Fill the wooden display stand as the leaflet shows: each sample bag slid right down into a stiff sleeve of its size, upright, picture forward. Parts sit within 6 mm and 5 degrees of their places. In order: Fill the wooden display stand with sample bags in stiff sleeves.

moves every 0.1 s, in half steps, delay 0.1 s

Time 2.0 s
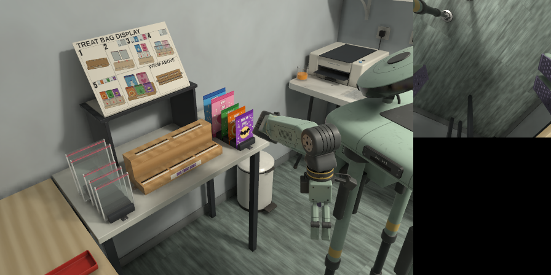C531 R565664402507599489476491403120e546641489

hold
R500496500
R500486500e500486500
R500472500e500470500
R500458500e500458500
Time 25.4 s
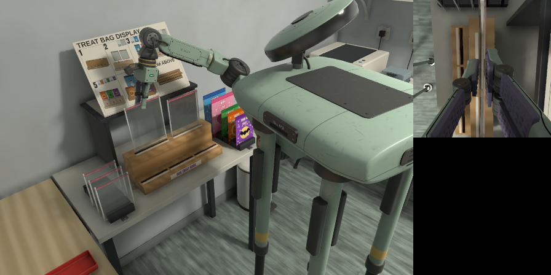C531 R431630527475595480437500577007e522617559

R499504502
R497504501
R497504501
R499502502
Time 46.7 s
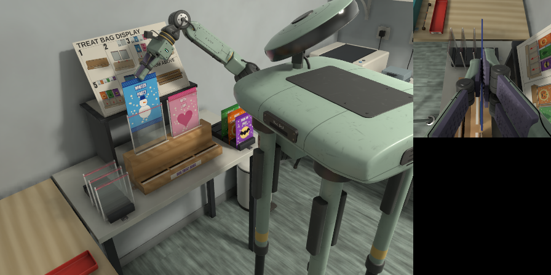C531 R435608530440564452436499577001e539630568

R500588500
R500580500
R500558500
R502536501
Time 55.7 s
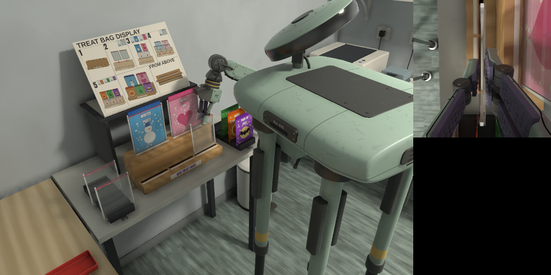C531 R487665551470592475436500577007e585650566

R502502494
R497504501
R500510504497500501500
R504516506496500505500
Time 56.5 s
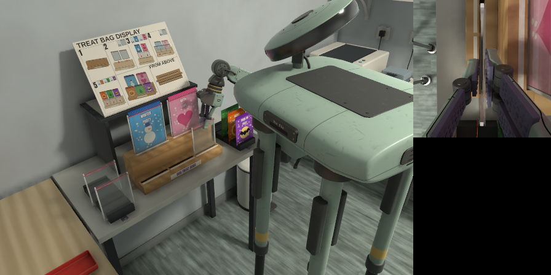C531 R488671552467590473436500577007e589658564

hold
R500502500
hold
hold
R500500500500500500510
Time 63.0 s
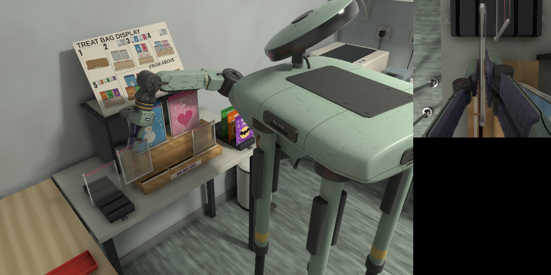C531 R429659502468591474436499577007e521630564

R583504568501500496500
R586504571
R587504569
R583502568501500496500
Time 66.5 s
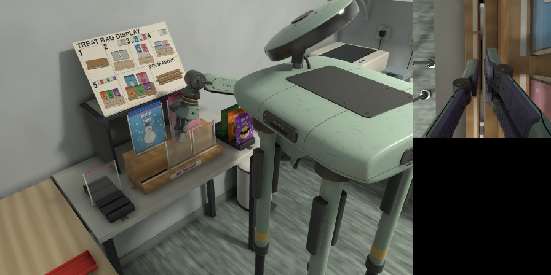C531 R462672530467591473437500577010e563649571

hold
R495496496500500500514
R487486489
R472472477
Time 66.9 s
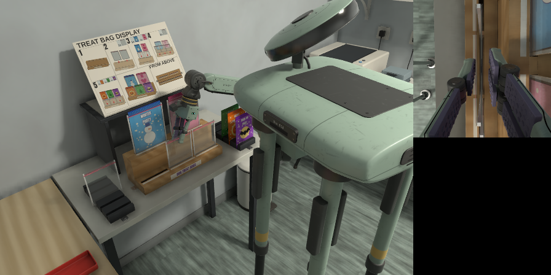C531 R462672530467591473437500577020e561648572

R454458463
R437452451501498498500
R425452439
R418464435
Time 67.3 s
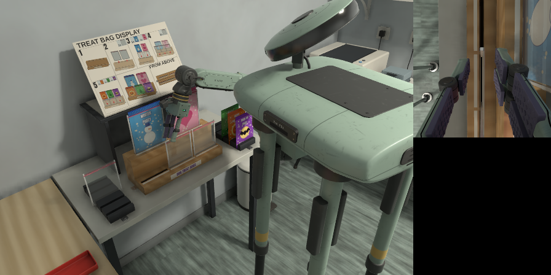C531 R451663521469591473436500577031e545638570

R415478431502502501500e395466478
R414490433e400470471
R410496432500500500500e400474464
R412496433500500500500e404478460
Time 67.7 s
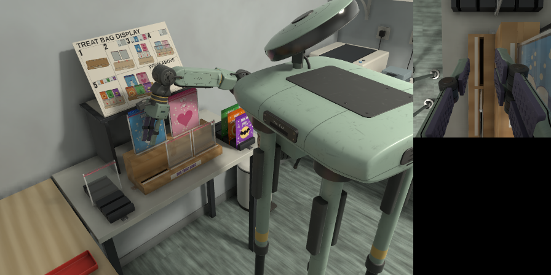C531 R432658506469592474436500577031e522630564

R412496433
R411498435502500501500
R409498436
R406502448
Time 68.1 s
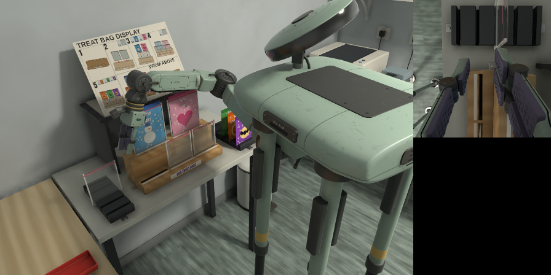C531 R413657491471592475436501577031e502626552

R408508472
R424514493
R447518504
R472516506
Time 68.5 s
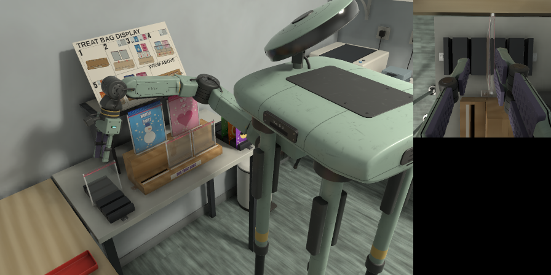C531 R396659485471592475436501577031e490627542

R489510507
hold
hold
hold
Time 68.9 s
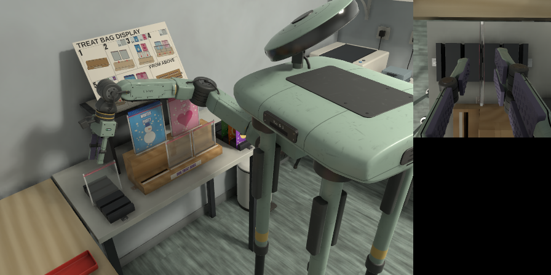C531 R393660486470592475436500577031e489628542

R500512500
R500526500
R500544500
R500554500
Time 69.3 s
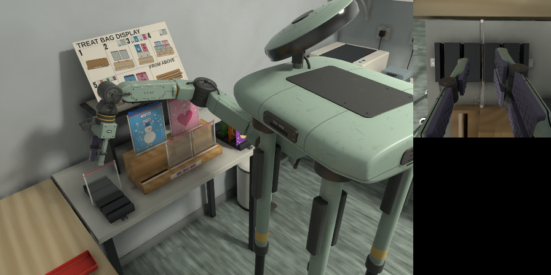C531 R393664486470592475436500577031e489630543

R500548500
R500534500500500500470
R500518500
hold
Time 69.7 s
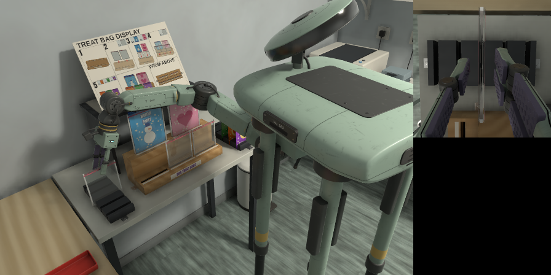C531 R393673486470592475436500577029e489634545

hold
R500500500
hold
hold
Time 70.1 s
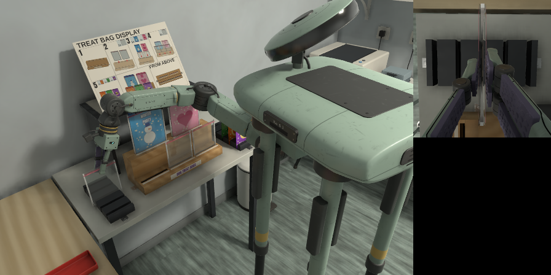C531 R393674486470592475436500577008e489634545

hold
hold
R500488500
R502474501
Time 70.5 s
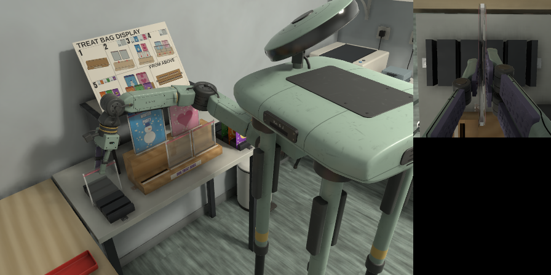C531 R393674486470592475436500577007e489634545

R505456498
R511446493
R532446484
R556458483
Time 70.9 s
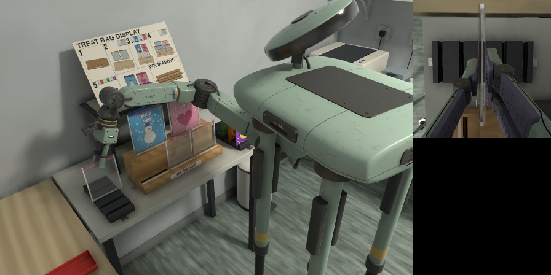C531 R395664485470592475436500577007e491628544

R572470502
R579484528501500498500
R582496550501500496500
R581502563502500494500
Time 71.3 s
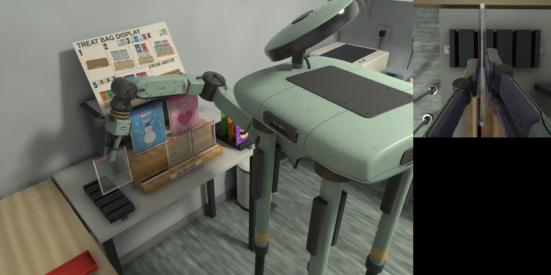C531 R411659487469592476436499577007e504626553

R580506566e574514547
R580506566501500496500e579522547
R574508560501500496500e573520538
R564512552e566514529
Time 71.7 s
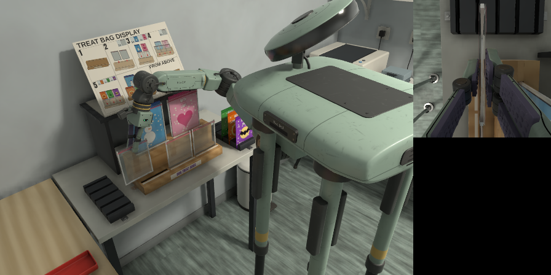C531 R428660501471593477437499577007e520629563

R542516535
R523520519501500498500
R508516507
hold
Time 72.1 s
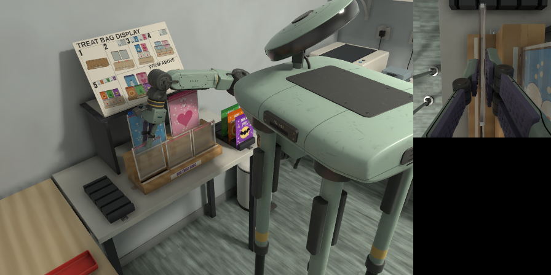C531 R436663508472593478436500577007e527631566

hold
hold
R497500501
R497502501501498498500
R500506500
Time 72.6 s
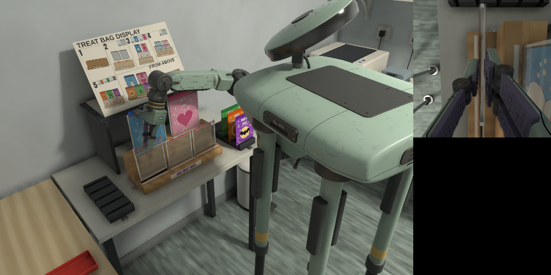C531 R435664508473594478436500577007e527631566

R500506500
R499502502
R497500503
R501500498
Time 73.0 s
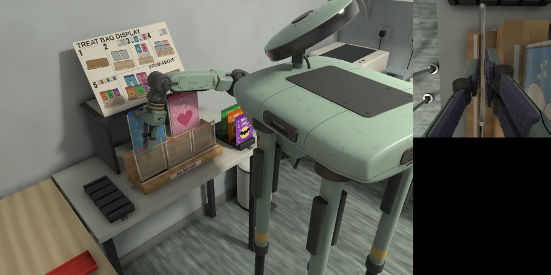C531 R435665508474594478436500577007e526632566

R505502493
R502502494
R496504500
R499510504497500503500
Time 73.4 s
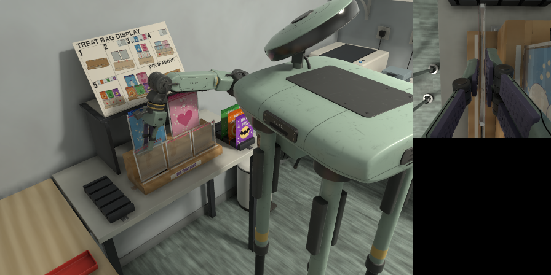C531 R435665507473594478436500577007e526632566

R504514506494500504500
R508520507496500505500
R507528505497500503500
R502524501
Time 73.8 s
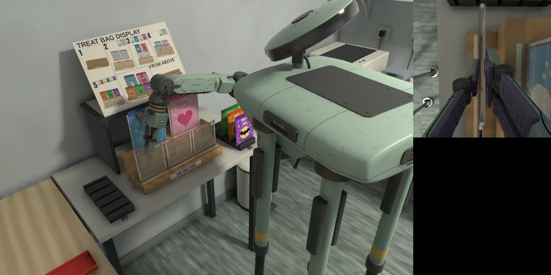C531 R436669508471592475436500577007e530637568

R502516501
R500508500
R500502500
hold
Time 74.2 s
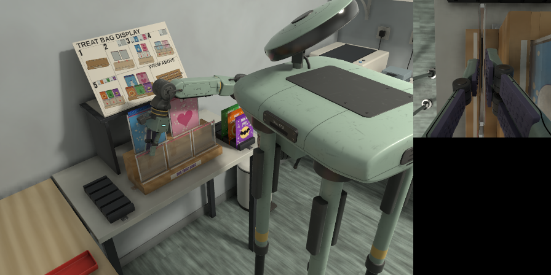C531 R436672509470592475436500577007e530638568

hold
R500500500500500500510
R500500500500500500509
hold
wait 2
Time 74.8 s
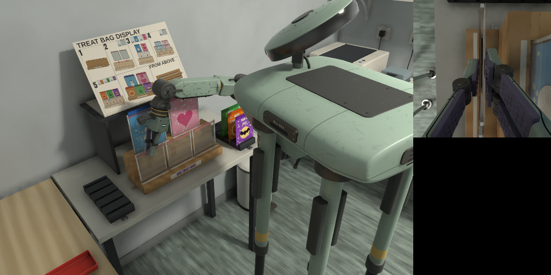C531 R436672509471592475436501577011e530638568

hold
hold
hold
R505494504500500500514
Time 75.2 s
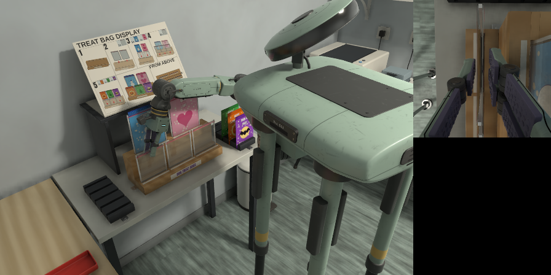C531 R436672509471592475436501577016e530638568

R512486509
R525470520499500502500
R540452534
R557442547
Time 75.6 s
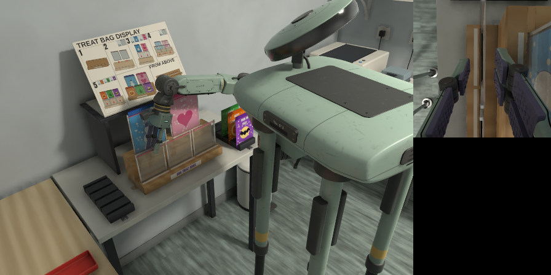C531 R441666513470592474436500577030e536636569

R568444553
R575458556500500500500
R584472561
R586486560
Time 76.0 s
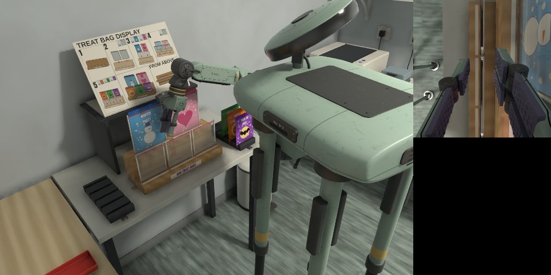C531 R458656525469592475436500577031e554637571

R588494561498500499500
R590500562
R591500564
R589500564e577538484
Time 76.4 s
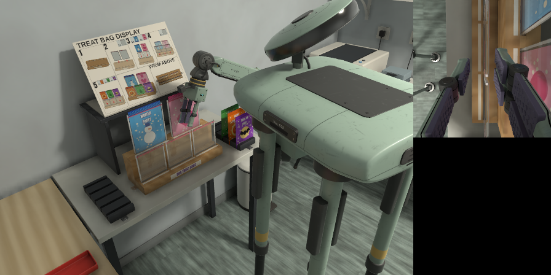C531 R477655539468591474436500577030e574644569

R588500561500500500500e585522474
R592500562e593498462
R592500562e594484454
R591500564498498499500e590478448
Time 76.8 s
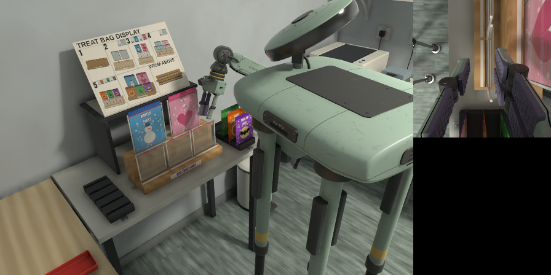C531 R496655552467591474437499577031e593646561

R587500563e577474448
R584500566e567468448
R581504569e557470451
R578508572e543476459
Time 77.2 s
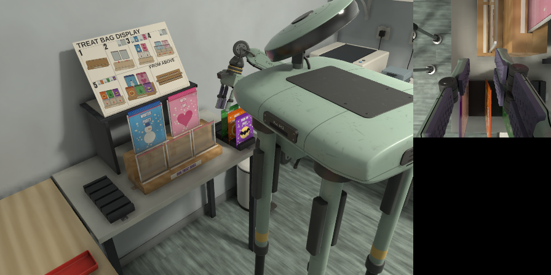C531 R514655567467590473436500577031e608640550

R569512571e529476468
R552514560e517476478
R530516539e509488488
R512514519
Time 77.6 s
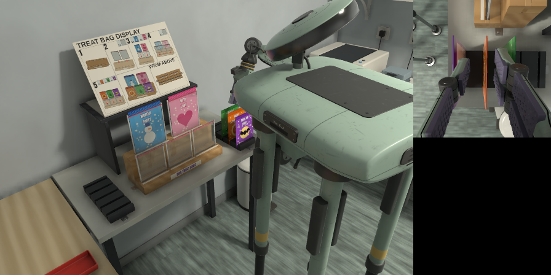C531 R526658579468590472436500577031e613637546

hold
hold
hold
R500514500
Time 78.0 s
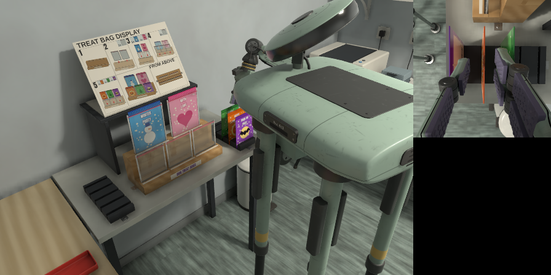C531 R526659580468591473436500577030e613637546

R500528500
R501534498
R501532498500502500470
R500520500
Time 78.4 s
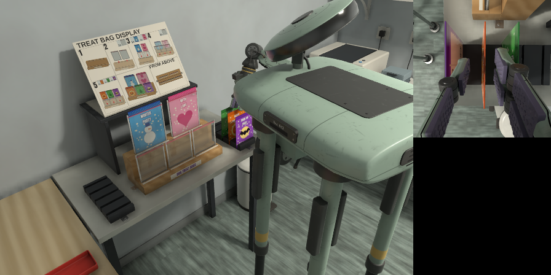C531 R526666580468591473436500577030e614641545

R500510500
hold
hold
hold
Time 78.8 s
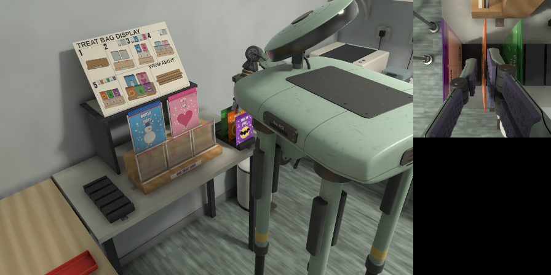C531 R526667580468591473436500577003e614641545

hold
hold
hold
R500486500
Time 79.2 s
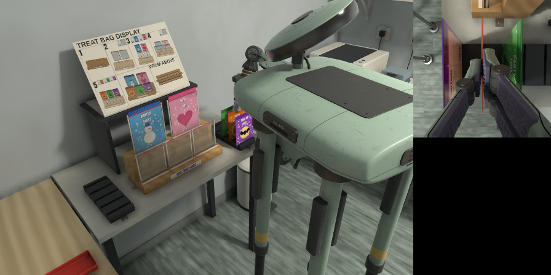C531 R526667580468591473436500577002e614641545

R500466500
R500436500
R500412500501498503500
R500398500498498506500e483448500
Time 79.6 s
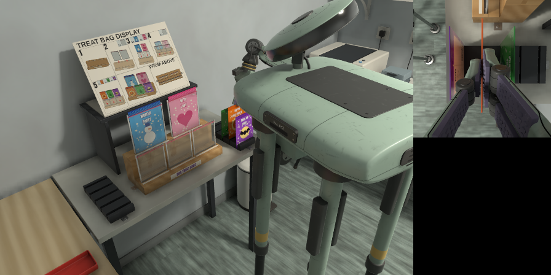C531 R526654580467591473436499577002e612635546

R498390499495500507500
R498388499493500508500
R497392497493500508500
R486402491493500508500
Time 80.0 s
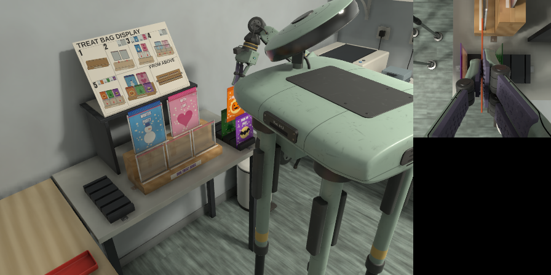C531 R526630580462587470436499577002e606624547

R470424478493500506500
R447456459e478468500
R428480443e484472498
R414496433e480478501
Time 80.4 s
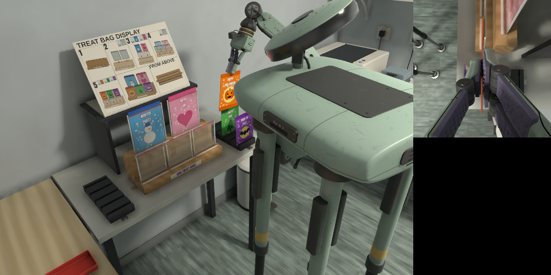C531 R516619571460586467436500577002e601617547

R411502430502500501500e474478505
R412504433e470482510
R412502433500500500500e458496527
R413502431501500498500e444510541
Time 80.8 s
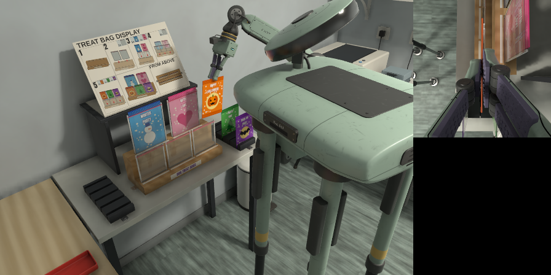C531 R497619556461586468436499577002e594613550

R411504430e435510542
R411504430e427510541
R409502429500500500500e417510539
R410502432e410508534
